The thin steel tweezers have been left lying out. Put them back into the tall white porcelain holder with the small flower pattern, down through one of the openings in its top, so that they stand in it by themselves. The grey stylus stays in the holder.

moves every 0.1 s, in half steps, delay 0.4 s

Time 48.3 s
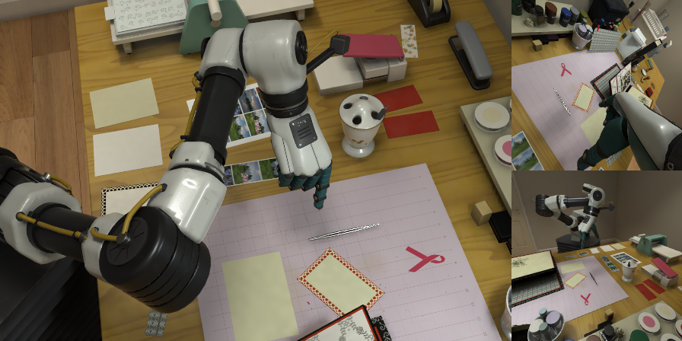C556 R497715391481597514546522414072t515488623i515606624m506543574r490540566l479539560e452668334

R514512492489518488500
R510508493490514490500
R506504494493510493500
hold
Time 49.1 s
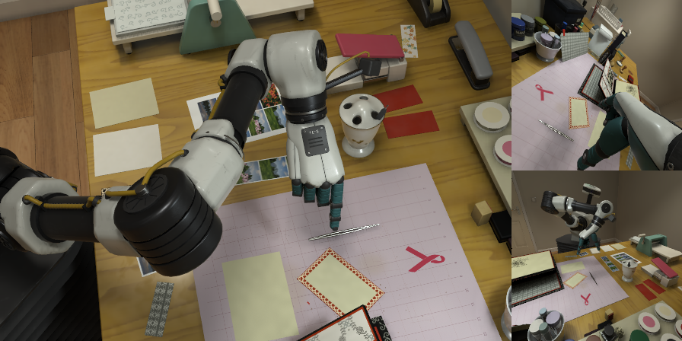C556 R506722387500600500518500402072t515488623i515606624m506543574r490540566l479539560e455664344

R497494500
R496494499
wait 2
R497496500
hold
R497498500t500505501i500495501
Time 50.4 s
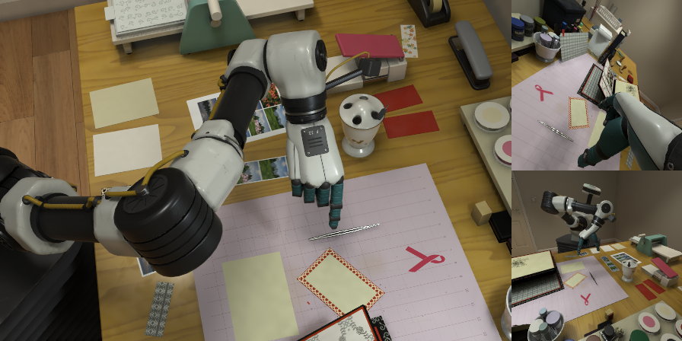C556 R506723387500600500518500402063t515494624i515599625m506543574r490540566l479539560e456665344

R494582500t501511490i501490494
R496574499t501511496i501490499
R494558500t501510498i501489500
R494544500t501509499i501495500
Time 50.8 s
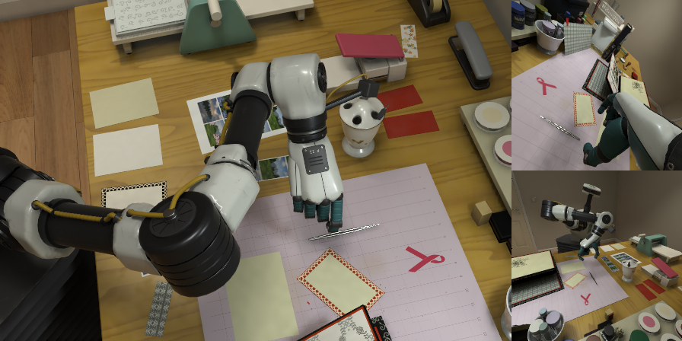C556 R506736387500600500518500402036t516510616i515581613m506543574r490540566l479539560e461676342

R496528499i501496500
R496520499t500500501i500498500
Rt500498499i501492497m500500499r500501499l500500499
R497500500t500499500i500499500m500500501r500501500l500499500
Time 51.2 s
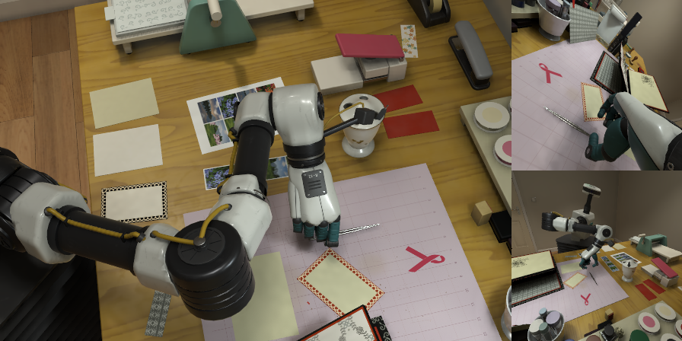C556 R506752387499600500518500402016t517524606i517567608m506543574r490540566l479539560e465689340

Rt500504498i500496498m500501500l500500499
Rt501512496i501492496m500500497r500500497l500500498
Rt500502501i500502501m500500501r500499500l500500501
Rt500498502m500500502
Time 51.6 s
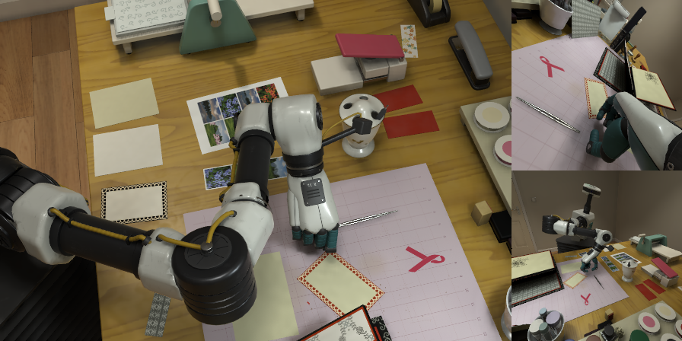C556 R505757387500600500518500402010t517528606i518562607m506543574r490540566l479539559e466692340

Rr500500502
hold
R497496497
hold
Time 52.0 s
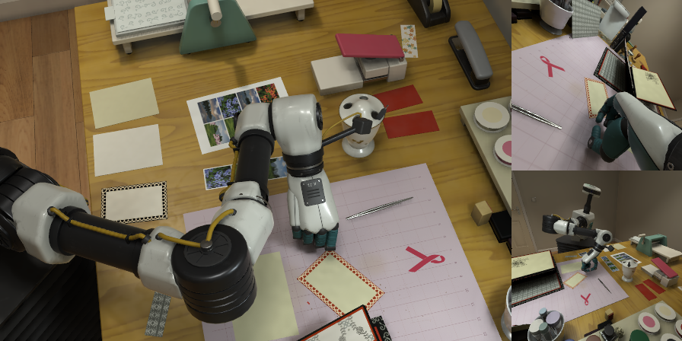C556 R505757387500600500518500402000t518535604i519557605m506543572r490540564l478539558e466692340

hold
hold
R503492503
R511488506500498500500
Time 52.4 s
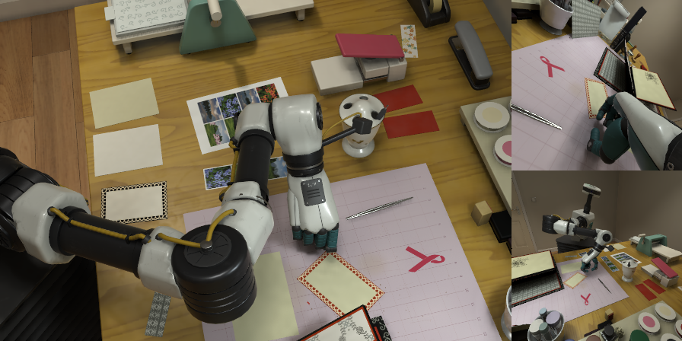C556 R505756387500600500518500402007t518531606i518563608m506544575r490540566l478539560e466692340

R524484513499496499500
R534484520501492499500
R548488529501490499500
R554494534501488499500
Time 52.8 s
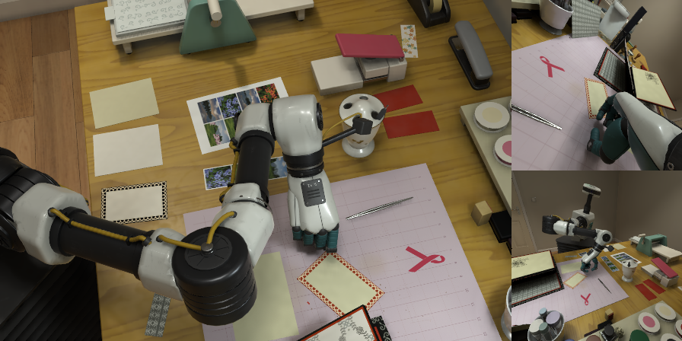C556 R506756387500600500518500402007t518531606i518563608m506544575r490540566l478539560e466691341

R550502532500490497500
R538508525501492499500
R525508515
R517504509
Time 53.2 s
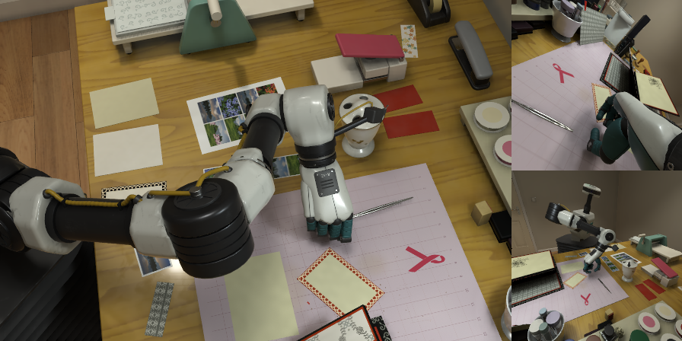C556 R513755391500600500522500403007t518531606i518563608m506544575r490540566l478539560e465676351

R507500504
hold
hold
hold
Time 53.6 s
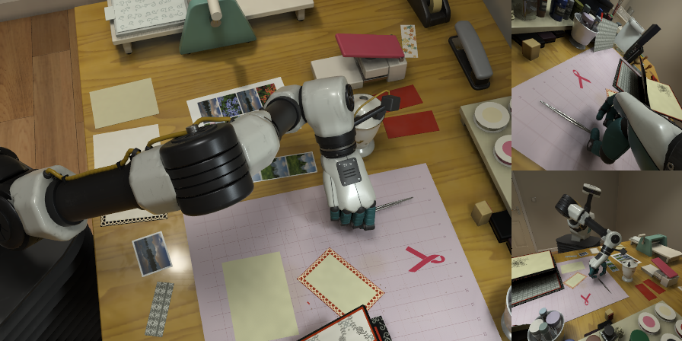C556 R521756396500600500528500404007t518531606i518563608m506544575r490540566l478539560e466669366

R496498499
R496504499499498499500
R497508497
R497508497
R497506497
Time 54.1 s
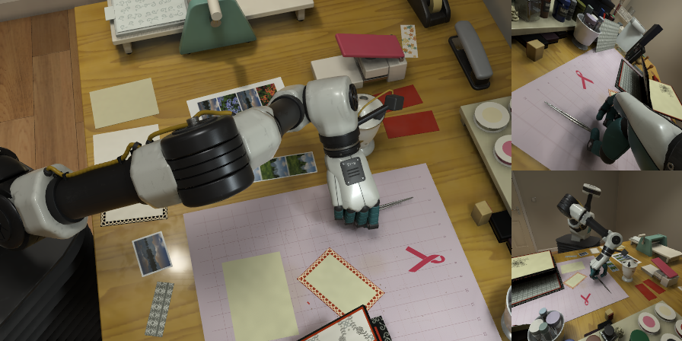C556 R522757397500600500528500404007t518531606i518563608m506544575r490540566l478539560e466669368

R496508499
R497508500
R497508500
R497506500
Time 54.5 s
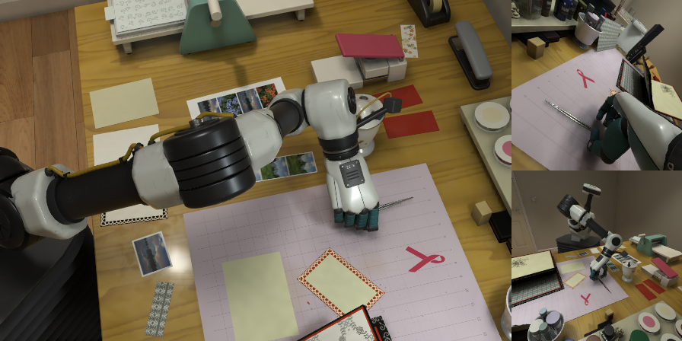C556 R522759396501600500529500404007t518531606i518563608m506544575r490540566l478539560e466670368

R496506499
R497504497
R499504499
R497504500
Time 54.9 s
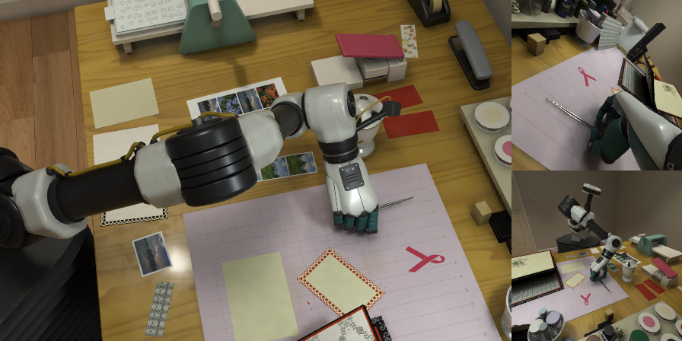C556 R522761396501600500529500404007t518531606i518563608m506544575r490540566l478539560e467670368

R497502500499500501500
R497496500500500500500
hold
Ri499501501
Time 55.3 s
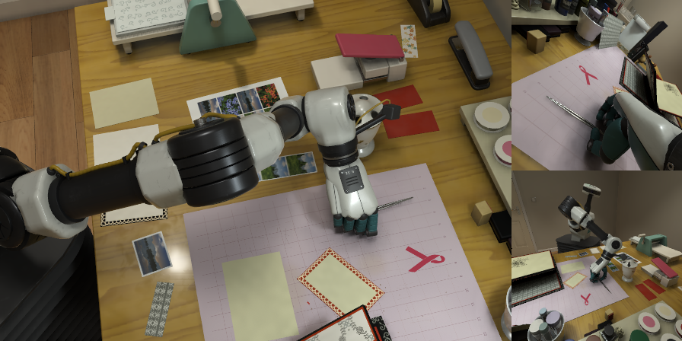C556 R522763396501600500529500404007t518531606i518563607m506544575r490540566l478539560e467671369

hold
hold
hold
Rt500505500i500496500
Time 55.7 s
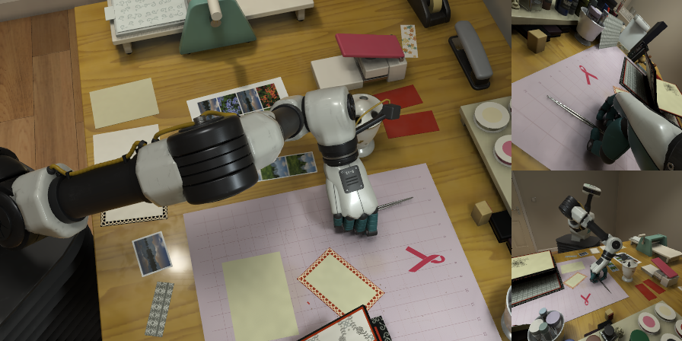C556 R522763397501600500529499404007t518531606i518563607m506544575r490540566l478539560e467671369

hold
Ri501495500
Ri501495500
Rt500501500i501495500
Rt500501500i500495500
Rt500497500i500496500
Rt500500499i500499500l500500499
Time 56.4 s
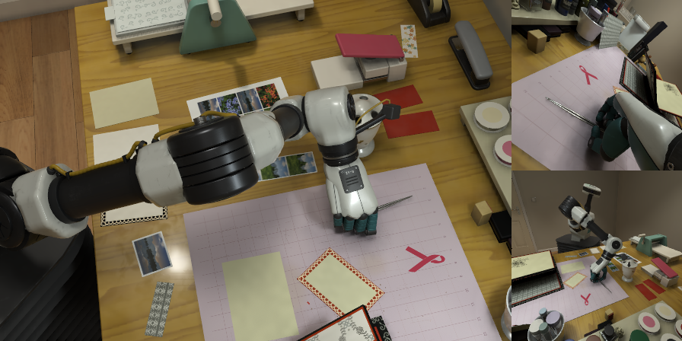C556 R522763396501600500529499404001t518535606i518559608m506543574r490540566l478539560e467671369

R496498499t500503499i500498499m500500497r500500497l501500498
Rl501500497
R496500499t500503499m500500497r500500497
Rm500500497r500500497l500500497
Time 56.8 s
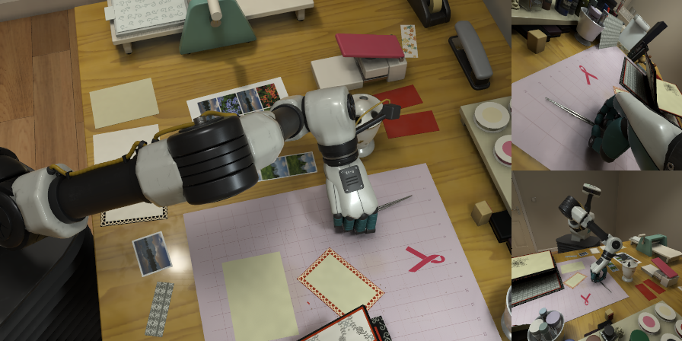C556 R522763396501600500529499404000t518536606i519553608m506543574r490540566l478539560e467671369

Rm500500497r500500497
Rm500500497l500501498
hold
Rm500500498r499501499l500501499
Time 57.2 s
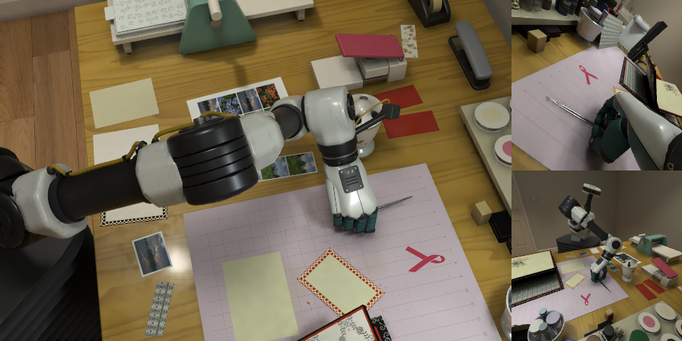C556 R522763397501600500529499404000t518536606i519553607m506544571r490540563l479539557e467671369

R497498494499496504500
R495494489497488506500
R495490483494482508500
R495484480494476508500
R495480477490474510500i500497498r500501499
